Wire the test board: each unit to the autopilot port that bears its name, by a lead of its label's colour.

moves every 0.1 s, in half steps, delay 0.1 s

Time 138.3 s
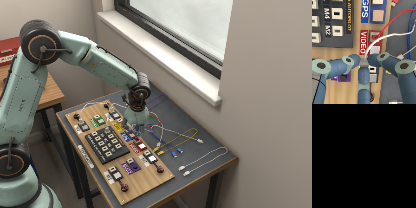C538 R475703469489598518599510510011t500486646i512507646m490506645e420588434

R449524496504504505500
R469518497
R487508499t501510495m502499499
R496502500
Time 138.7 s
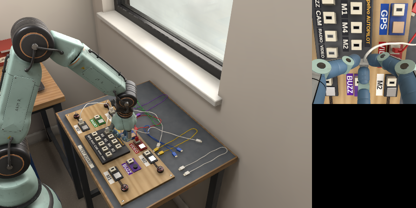C538 R465708468487597520599512508011t500486646i512507646m490506645e415586433

hold
hold
R493502505t501507497i493491495m499500501
R485508510503500501500t501506497i494492495
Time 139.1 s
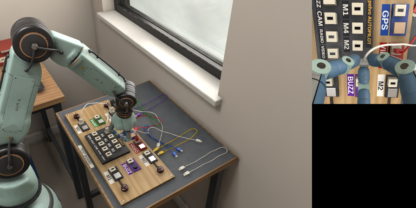C538 R464708468487597520599512508011t500486646i512507646m489506645e415586433

R478516515t501506497m499501500
R474522516503500503500t501507497i493492495m499501500
R478530515505500502500t501507497
R485536510505500502500t501507497
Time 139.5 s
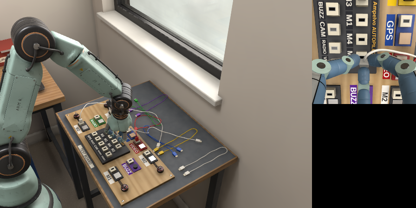C538 R459713471485596523599513508012t500485646i512507646m488506645e416586435

R491532505t501507497
R494524502503500501500
R498518501
R500514500
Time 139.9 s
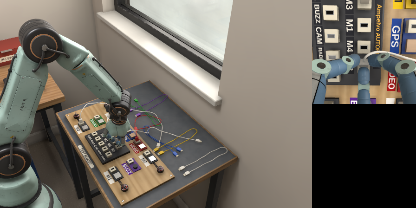C538 R457718472484596525599514508012t500485646i512507646m488506645e419588436

Rt500505498i493496497m505498498
hold
Rt500507497i491495496m506497497
Ri490494495m506497497
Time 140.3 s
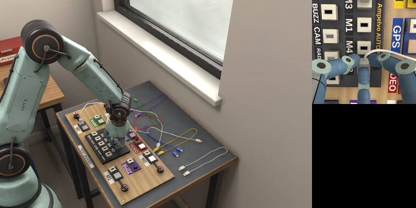C538 R457719472484596525599514508012t500486646i513508646m490506644e420589437

hold
R501502497t500506497i492494495m504498498
R504502492i493495496
R505502492t500505498m502499499
R505504492i494495497
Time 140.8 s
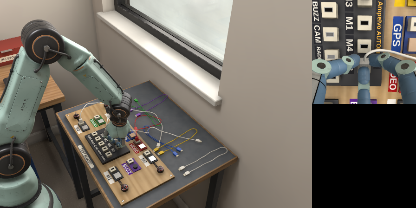C538 R458719471484596525599514508011t500486646i512508646m490505644e420589437

R504500494497500497500m501500500
R504498494495500491500t500504498
R502498495494498489500i495495497m501500500
R502496493494498489500
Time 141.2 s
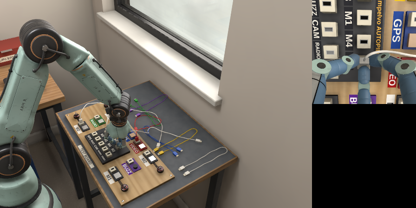C538 R459719470488597522599511508011t500485646i512508646m491505644e420588436

R502498493492498490500
R502498495492498490500t500503499i496497498m498501501
R502498495495498491500
R502498495495498491500i497497499
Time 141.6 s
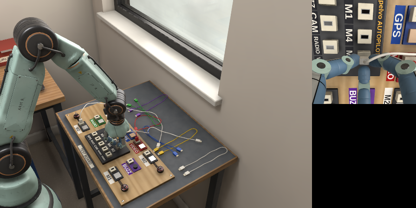C538 R459718468495598517599504509011t500485646i512508646m491505644e416587436

hold
hold
hold
R500500500500496500500t500505498i494495497m502498499
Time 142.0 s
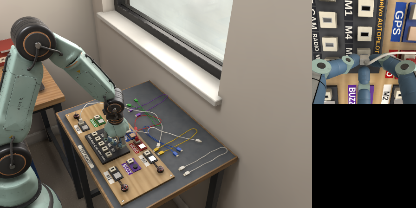C538 R460718468498599516599501510012t500485646i512509647m490506644e415586436

R500500500500490500500t500506498i493494496m503498498
R500504500500486500500i493494496m504498498
R500508500501486497500
R496510501508490486500t500507497i492493495m502499499
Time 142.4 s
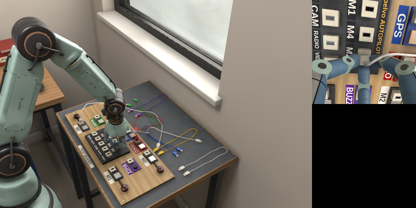C538 R460719468497599516598500519008t500486646i511509646m493504643e416587436

R494510500513494478500t500508496i491492494m503498498
R497508497509494484500t500509496i490491494m504497498
R501506497501496497500t500510495i489489493m505497497
R505508502493496511500t500511494i488488492m506496496
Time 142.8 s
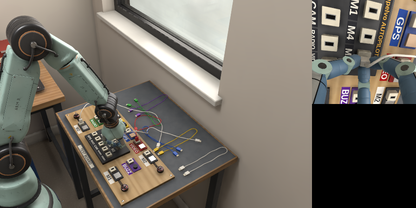C538 R459720468506597522597489523005t500487646i509510645m495503642e413585435

R506508504485496523500t500513494i486487491m508496495
R506508504482496526500
R508510504482498526500m507496496
R505508502489498517500
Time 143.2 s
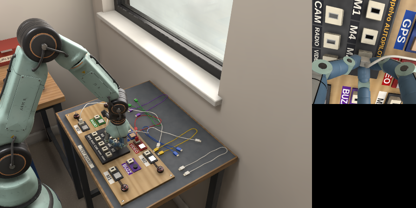C538 R460720469490599512596506526004t500487646i508510645m496502641e418588437

R500508500497500503500
R497508499507500489500
R495508498514500480500
R497508497512500481500
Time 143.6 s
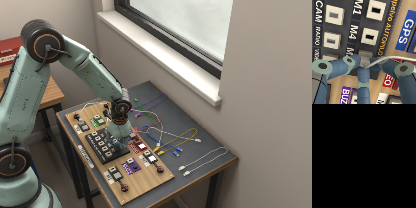C538 R460721468491599513596505527004t500487646i507510645m496502641e420589439

R497510499506500487500
R501510502497500503500
R503510503489502517500
hold
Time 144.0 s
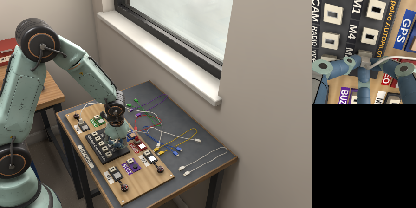C538 R460721468494599515596502527004t500488646i507511645m496502641e418588437

R500510500498500501500
R498510501500500496500
hold
hold
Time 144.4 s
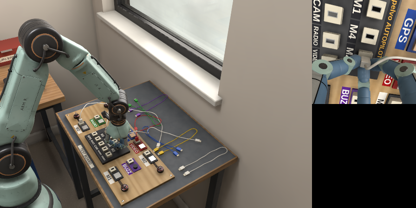C538 R460721468493599513596504526004t500488646i507511645m496502641e419589438

R500506500
R498502501t500508496i493489495m502499499
R499502503t500500499i502494499m494504503
R500500500t500495501i508498502m489507505
R500496500t500494501i508501502m488507505
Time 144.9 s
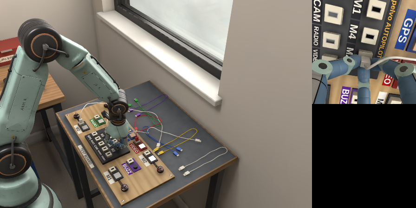C538 R460721468493599513596504526006t500487646i507511645m495503642e419588438

R498492501t500495501i508500502m492505503
R498482501t500498500i507498500m497502501
R500472500i506497500
R501462497
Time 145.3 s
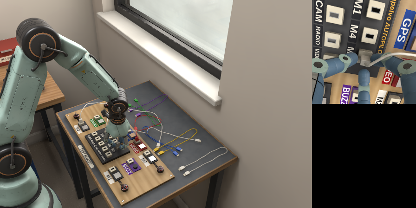C538 R459718468493599513596504526022t500481647i517510647m484509646e416587436

R505456496
R508446499500506500500
R513440501497514499500i500499500
R531446508492528496500i498501500
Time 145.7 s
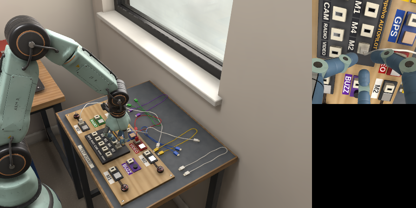C538 R460709468493599513597504524023t500481646i519508647m484509646e411584433

R550458513488544496500i497501500
R564478517484550497500
R570492516484552497500
R572502516489552498500i499500500
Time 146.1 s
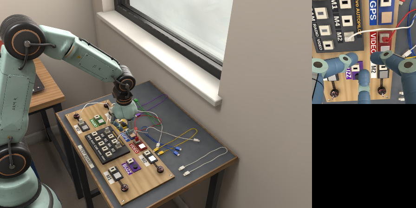C538 R470700470498600506600502495022t500481646i517509647m484509646e411584434

R571508514493552498500
R569514513497552499500
R568522515499552498500
R563534515497550499500
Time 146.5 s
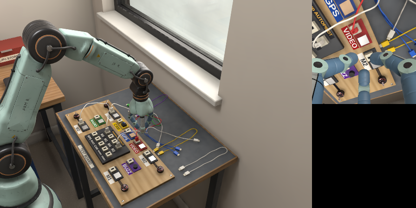C538 R486701473499600500590500457021t500481646i516509647m484509646e422591439

R556544513496550500500
R544554509494550500500
R535562508492550501500
R524562506494542502500
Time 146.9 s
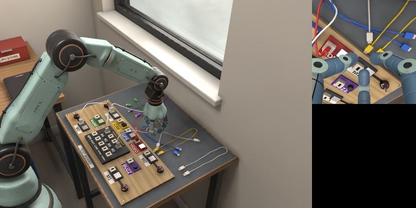C538 R499712476498600496563498423021t500481646i516509647m484509646e437604447

R514560503496530501500
R504546500497516499500
R500530500
R500516500
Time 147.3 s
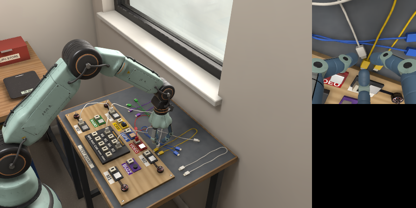C538 R502723477496600493547496412021t500481646i516509647m484509646e442609449

hold
R500500500
hold
R498500501500498500500
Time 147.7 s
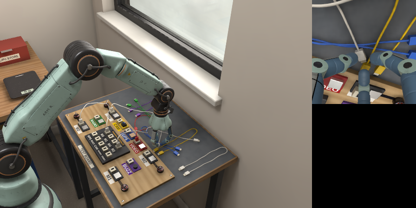C538 R502725477496600493547496412021t500481646i516509647m484509646e443610449

R500502504500488500500
R498504507500478500500
R497506510500472500500
R497508510500470500500
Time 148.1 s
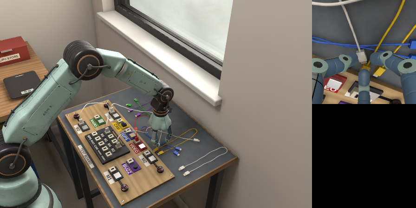C538 R502725478497600493555496416021t500481646i516509647m484509646e442610450

R499508509500470500500
R498506507500474500500
R500510504500484500500
R499512503
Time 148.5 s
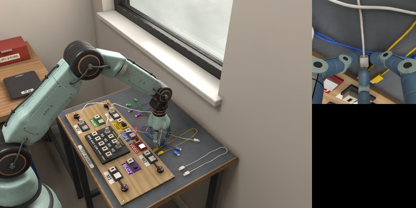C538 R501727479498600492572496430021t500481646i516509647m484509646e442611451

R500510506
R502506512
R504506516
R503506514
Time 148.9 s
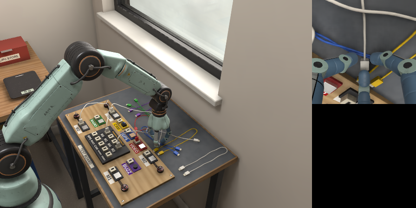C538 R502728481499600492574496432023t500481646i516509647m482510647e443612452

R499506503m501498500
R497506493m501498501
R499506492
R500506496
